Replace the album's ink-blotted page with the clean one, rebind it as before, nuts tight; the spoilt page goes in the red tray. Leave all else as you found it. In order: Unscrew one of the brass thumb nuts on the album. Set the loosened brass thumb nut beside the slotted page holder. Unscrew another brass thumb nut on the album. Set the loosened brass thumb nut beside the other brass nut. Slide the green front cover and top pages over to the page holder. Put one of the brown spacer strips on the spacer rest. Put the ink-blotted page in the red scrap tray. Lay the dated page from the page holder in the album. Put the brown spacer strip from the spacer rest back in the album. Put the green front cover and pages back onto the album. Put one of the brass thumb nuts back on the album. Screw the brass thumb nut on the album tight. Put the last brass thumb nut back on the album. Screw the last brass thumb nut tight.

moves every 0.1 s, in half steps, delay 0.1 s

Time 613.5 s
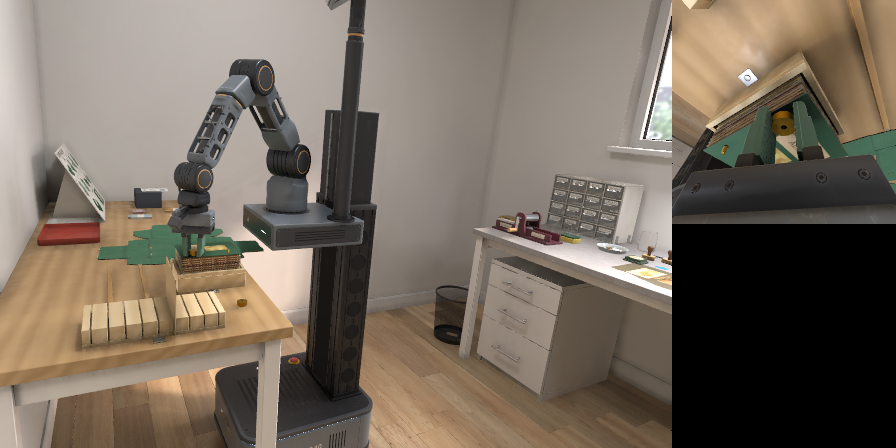C513 R413592520500600500404500473022e437476568

R500500500499386502500
R500500500500386503500
R500500500499386502500
R500500500499386502500
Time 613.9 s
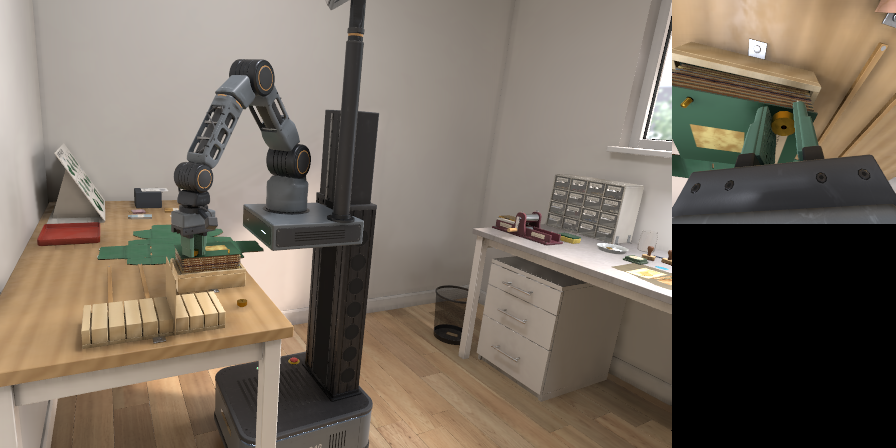C513 R413592520500600500456500410022e437476568

R500500500499386502500
R500500500499386502500
R500500500499386502500
R500500500499384502500
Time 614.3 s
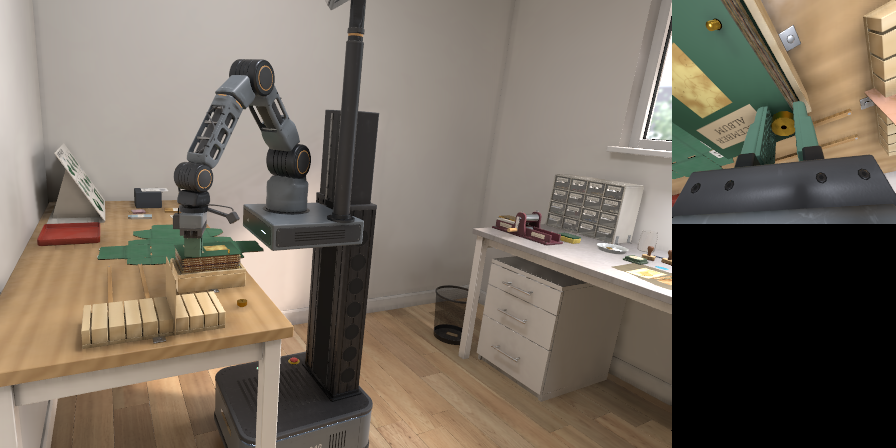C513 R413592520500600500537500407022e437476568

R500500500499394502510
R500500500500432500508
hold
hold
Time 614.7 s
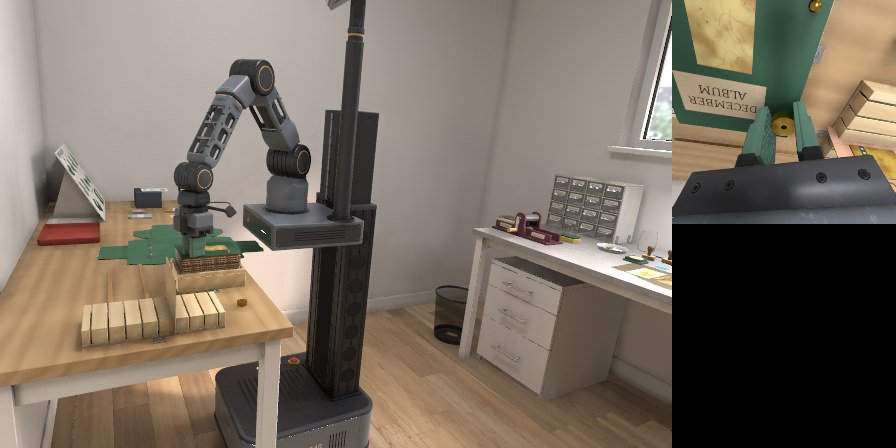C513 R413592520500600501578500437029e437476568

R500500500499500502500
hold
R500498500500508500500
R500498500500546500500
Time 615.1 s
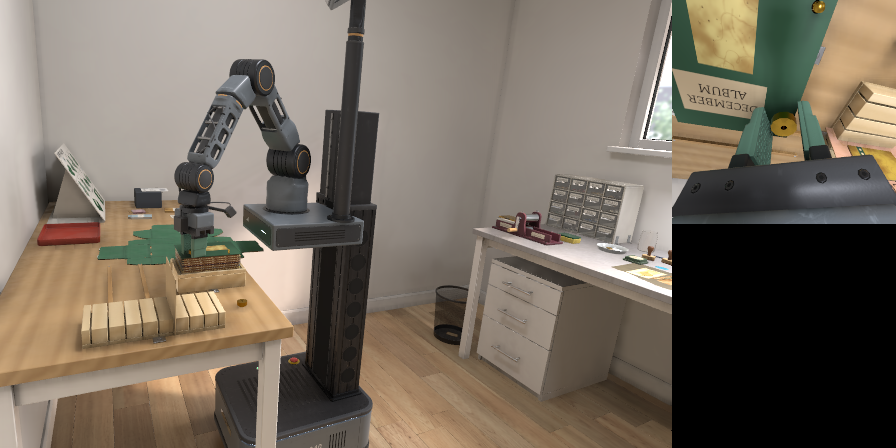C513 R413592520500600500577500436030e437476568

R500500500500588500500
R500500500498610499500
R500500500498614499500
R500500500500614500500
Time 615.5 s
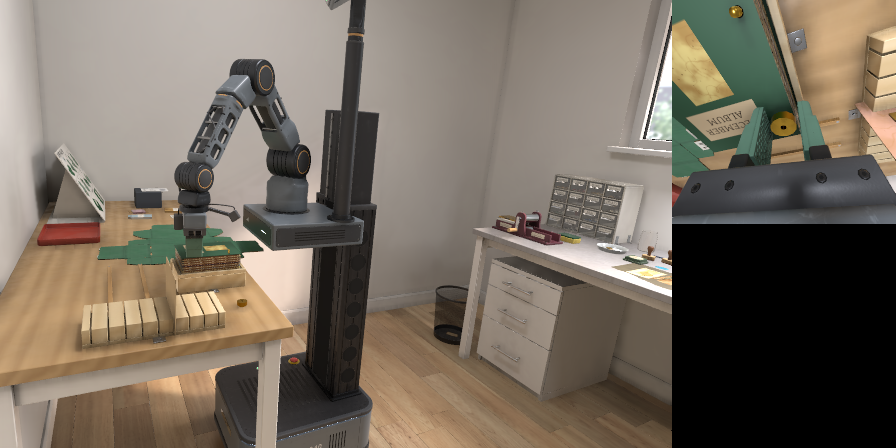C513 R413592520500600500514500401030e437476568

R500500500500612500500
R500500500500614500500
R499500502500614497500
R500500500500612497500
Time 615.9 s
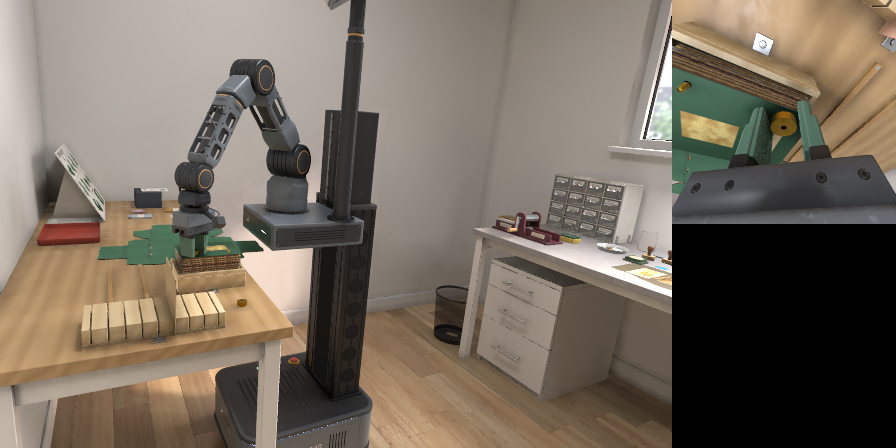C513 R413592520500600500436500423030e437476568

R500500500500612500500
R500500500500614500500
R500500500500614500500
R500500500500614500500
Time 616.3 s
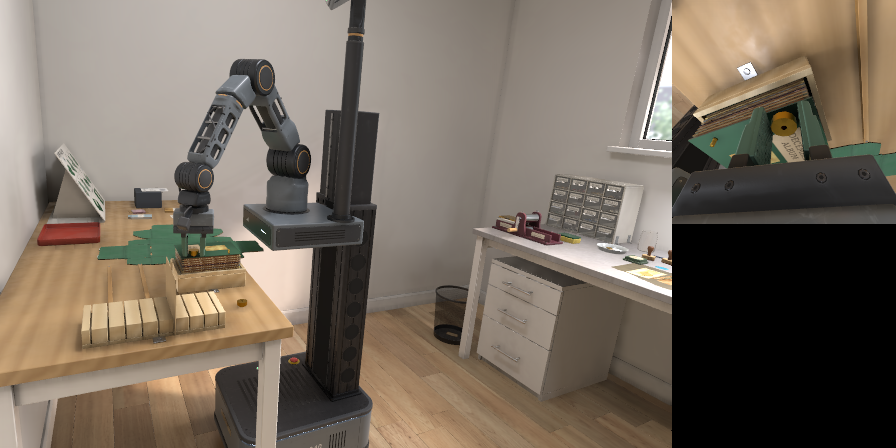C513 R413592520500600500400500495030e437476568

R500500500500614500500
R500500500498612499500
R500500500498612499500
R500500500500614500500
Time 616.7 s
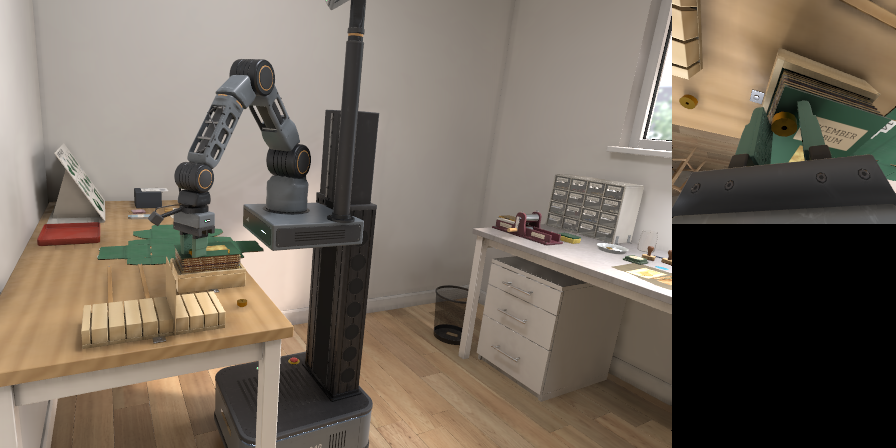C513 R413592520500600500429500570030e437476568

R500500500501614498500
R500500500498614499500
R499500502498614499500
R500498500500612500500
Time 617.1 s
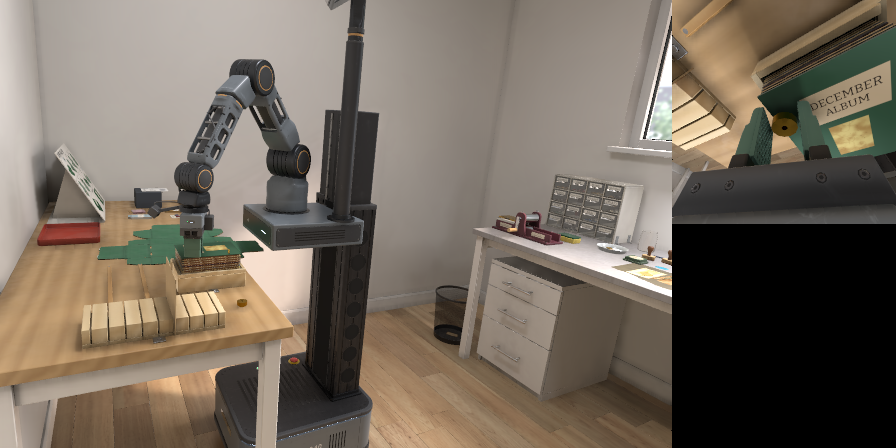C513 R413592520500600500504500600030e437476568

R500498500500612500500
R500500500500614500500
R500500500498614499500
R500500500498614499500
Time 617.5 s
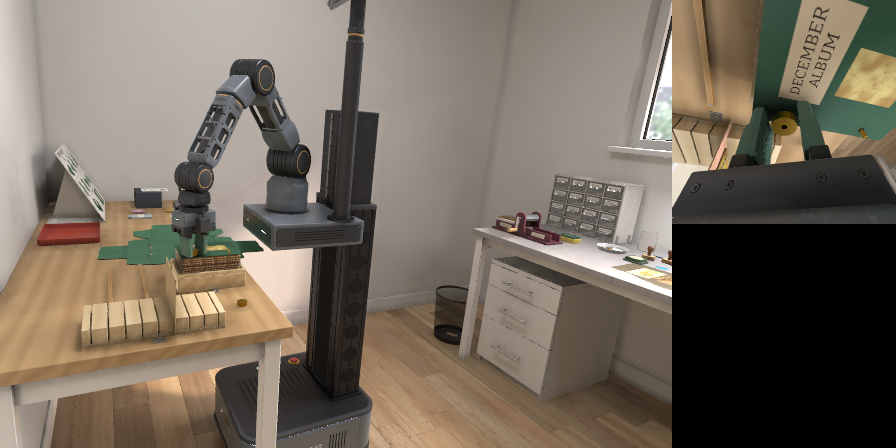C513 R413592520500600500577500564030e437476568

R500500500500614500500
R500500500500614500500
R500500500500606500470
R500500500500570500500
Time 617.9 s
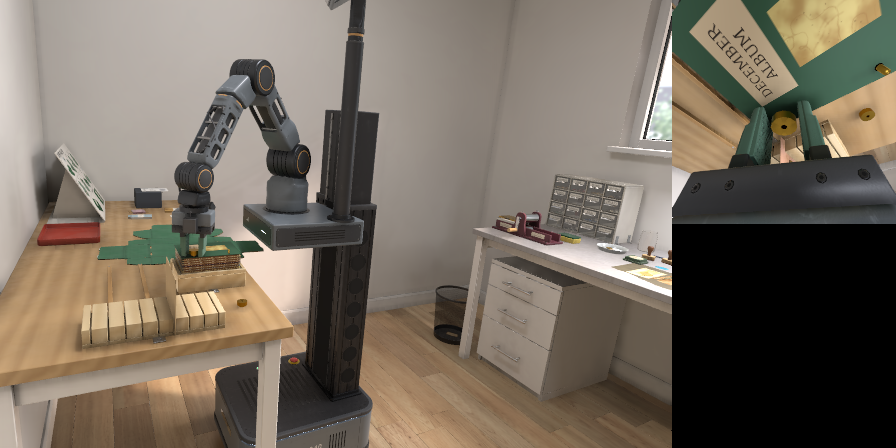C513 R413592520500600500599500488030e437476568

R500500500500530500500
hold
R499500502500502500500
hold
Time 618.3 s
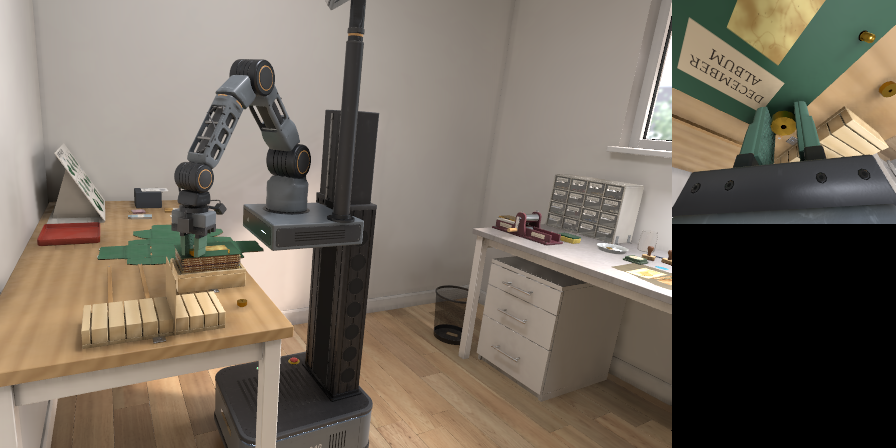C513 R413592519500600500597500474024e437476568

hold
hold
R502500501
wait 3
R500500500500454500500
R500500500500406500500
R500500500500388500500
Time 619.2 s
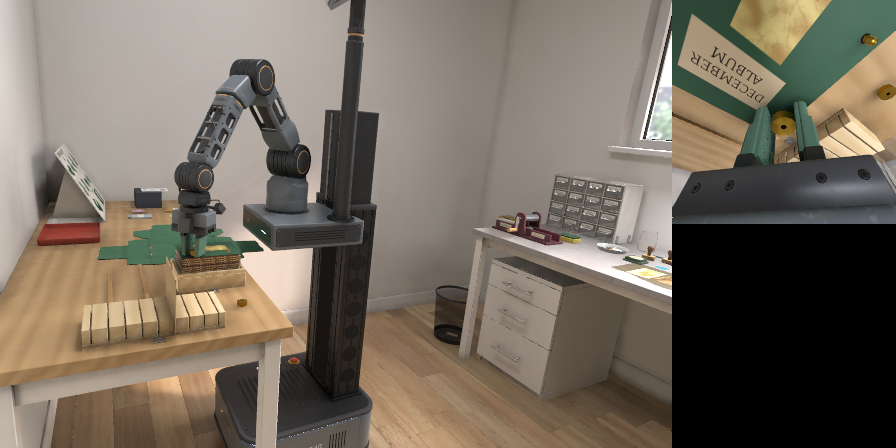C513 R413592520500600500600500497024e437476568

R499500502500386500500
R499500502500386500500
R499500502500386500500
R500500500502386501500
